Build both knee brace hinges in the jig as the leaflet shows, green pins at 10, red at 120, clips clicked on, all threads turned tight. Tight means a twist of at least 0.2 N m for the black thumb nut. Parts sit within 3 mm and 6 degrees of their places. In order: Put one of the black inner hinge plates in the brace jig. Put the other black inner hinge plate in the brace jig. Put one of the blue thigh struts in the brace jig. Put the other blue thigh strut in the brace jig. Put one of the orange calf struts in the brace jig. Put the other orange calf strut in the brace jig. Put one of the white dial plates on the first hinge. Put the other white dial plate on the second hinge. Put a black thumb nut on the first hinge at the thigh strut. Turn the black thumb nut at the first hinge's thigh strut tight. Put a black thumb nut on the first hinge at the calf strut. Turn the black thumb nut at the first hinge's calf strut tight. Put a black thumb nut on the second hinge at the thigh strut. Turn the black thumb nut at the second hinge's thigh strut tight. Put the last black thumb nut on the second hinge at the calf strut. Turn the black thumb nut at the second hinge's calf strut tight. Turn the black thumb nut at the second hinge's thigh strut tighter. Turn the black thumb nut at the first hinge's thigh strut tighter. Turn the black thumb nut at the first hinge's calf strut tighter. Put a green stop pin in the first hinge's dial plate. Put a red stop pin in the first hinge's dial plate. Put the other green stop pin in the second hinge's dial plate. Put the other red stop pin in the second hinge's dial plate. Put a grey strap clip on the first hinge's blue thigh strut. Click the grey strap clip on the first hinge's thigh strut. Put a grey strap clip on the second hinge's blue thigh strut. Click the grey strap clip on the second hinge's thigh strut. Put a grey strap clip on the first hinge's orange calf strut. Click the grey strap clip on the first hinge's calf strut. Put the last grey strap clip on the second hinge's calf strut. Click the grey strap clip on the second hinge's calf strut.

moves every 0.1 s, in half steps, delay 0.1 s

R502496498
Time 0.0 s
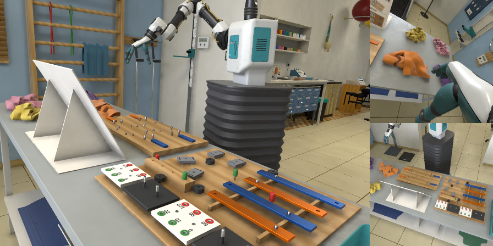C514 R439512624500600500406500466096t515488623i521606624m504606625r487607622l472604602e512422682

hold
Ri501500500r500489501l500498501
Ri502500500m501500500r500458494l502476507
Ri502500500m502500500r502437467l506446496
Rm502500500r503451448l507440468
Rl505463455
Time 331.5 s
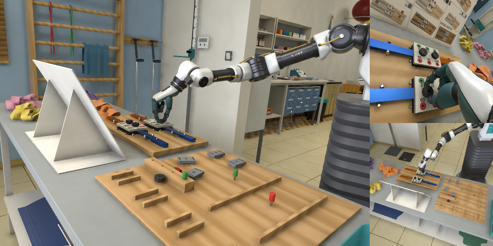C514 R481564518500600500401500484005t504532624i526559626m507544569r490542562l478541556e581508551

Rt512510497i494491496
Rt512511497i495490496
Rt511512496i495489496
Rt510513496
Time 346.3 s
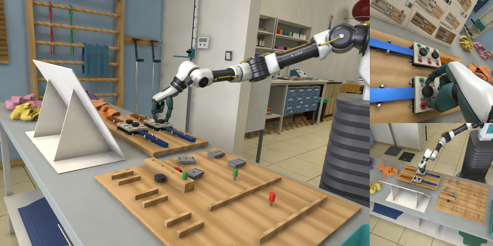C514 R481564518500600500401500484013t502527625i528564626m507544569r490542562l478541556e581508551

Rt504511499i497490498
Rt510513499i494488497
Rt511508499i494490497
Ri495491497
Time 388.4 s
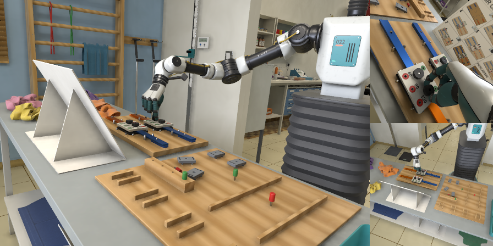C514 R474564527500600500464500407002t503536625i528560626m506545570r490542562l478540556e556514577

Rt511508498i494491496
Rt512508497i493491496
Rt512509496i493490496
Rt512511496i494489496
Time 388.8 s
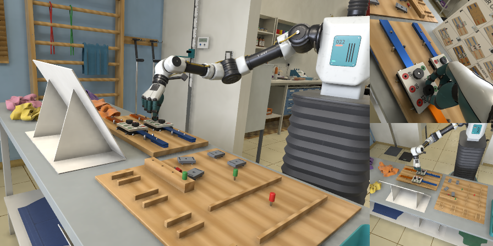C514 R474564527500600500464500407007t507532625i523564626m506545570r490542562l478540556e556514577

Rt511512496i495488496
hold
Rt504500500i498501500
Rt502497500i499504500
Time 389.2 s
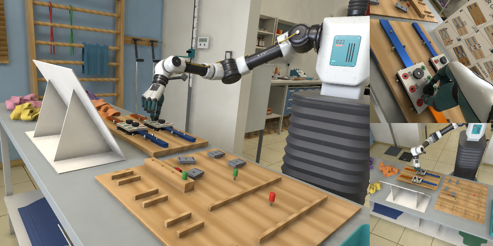C514 R474564527500600500464500407011t516530625i515566625m506545570r490542562l478540556e556514577

Rt501496500i499504500
Rt497497499i502503499
Rt490500500i509500500
Rt485504500i514496500
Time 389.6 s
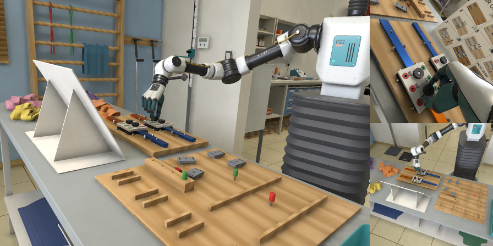C514 R474564527500600500464500407016t515526624i516570625m506545570r490542562l478540556e556514577

Rt485507500i514493500
Rt492508499i507492499
Rt502510499i499490498
Rt509512499i494488498
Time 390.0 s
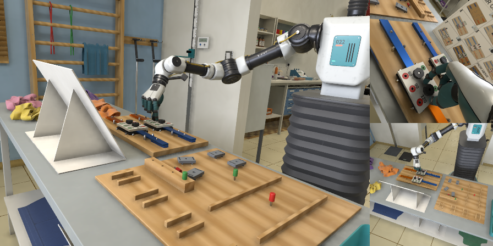C514 R474564527500600500464500407005t499534624i531562625m506545570r490542562l478540556e556514577

Rt510512499i493488497
Rt510508499i494491497
Rt510507499
Rt511507498i494491496
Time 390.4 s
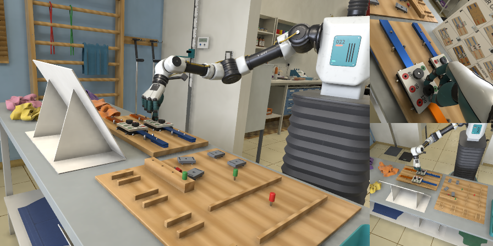C514 R474564527500600500464500407003t503535624i528561625m506545570r490542562l478540556e556514577

Rt512508497i493491496
Rt513509497i493491496
Rt513511496i494490496
Rt512512496i495488496
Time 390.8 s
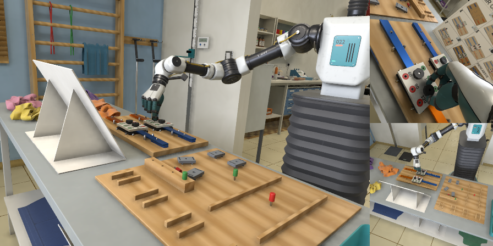C514 R474564527500600500464500407009t508531624i522565625m506545570r490542562l478540556e556514577

Rt510513496i496487497
Rt508514496
Rt502498500i498502500
Rt501495500i499504500
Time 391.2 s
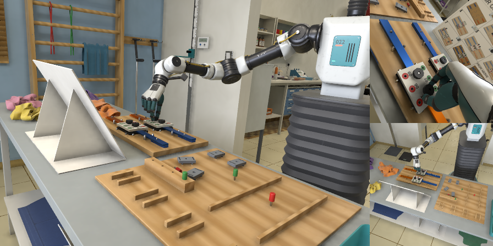C514 R474564527500600500464500407010t517530625i515566626m506545570r490542562l478540556e556514577

Rt499495500i501504500
Rt493498500i507502500
Rt486503500i513498500
Rt484507499i515493499
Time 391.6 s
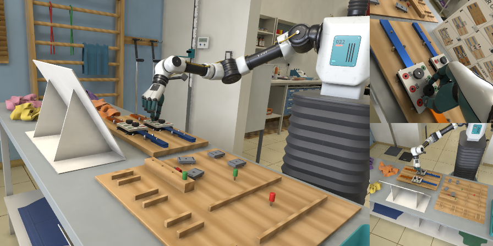C514 R474564527500600500464500407017t512526625i519570626m506545570r490542562l478540556e556514577

Rt489508499i510492499
Rt499509500i502491499
Rt506511499i495489498
Rt510513499i493488497
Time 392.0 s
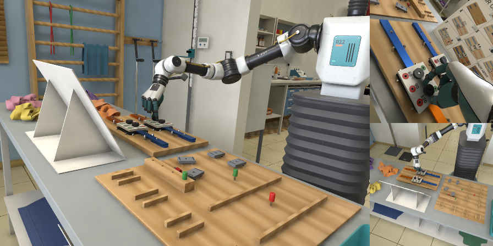C514 R474564527500600500464500407001t502536624i530560625m506545570r490542562l478540556e556514577

Rt510507499i494491497
Rt511507499i495492497
Ri494492497
Rt511508498i494492497
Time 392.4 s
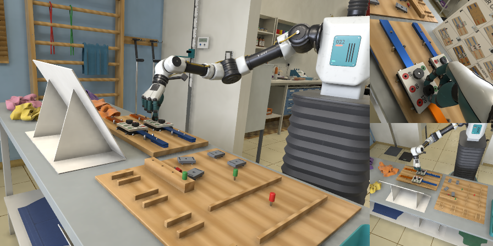C514 R474564527500600500464500407004t504535625i527561625m506545570r490542562l478540556e556514577

Rt511509497i493491496
Rt512510496i494490496
Rt511511496i494489496
Rt510512496
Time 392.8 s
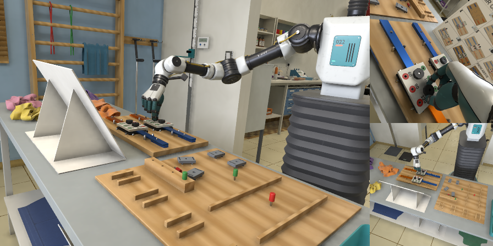C514 R474564527500600500464500407009t510531625i520565626m506545570r490542562l478540556e556514577

Rt509513496
Rt504499500i498502500
Rt502496500i498505500
Rt501496500
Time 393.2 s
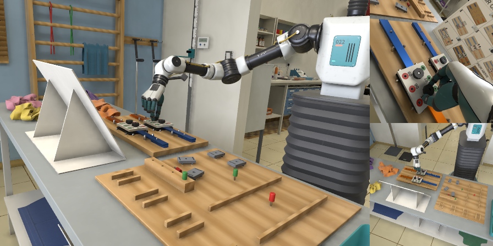C514 R474564527500600500464500407012t517529625i516567625m506545570r490542562l478540556e556514577

R504496499t495497500i503503500
Rt488500500i510499500
Rt484505500i515495500
Rt486508500i513493500
